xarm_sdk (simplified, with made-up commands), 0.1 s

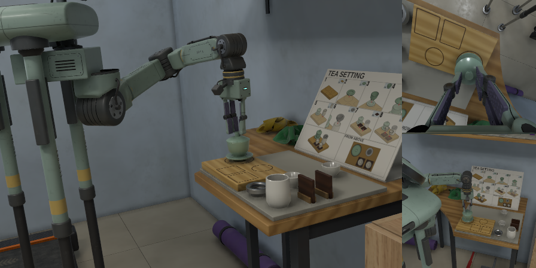R 624 20 136, 0 0 -100, -67 74 0, 30. Base. Camera 533 -1288 426, -2 97 -22, 100 0 -9
arm.set_servo_cartesian([624.2, 19.8, 135.9, -179.8, -0.1, -137.9])
arm.set_gripper_position(209)
base.move(0.0, 0.0, 0.0)

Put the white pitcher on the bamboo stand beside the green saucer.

arm.set_servo_cartesian([627.7, 4.4, 147.9, -179.8, -0.1, -137.9])
arm.set_gripper_position(238)
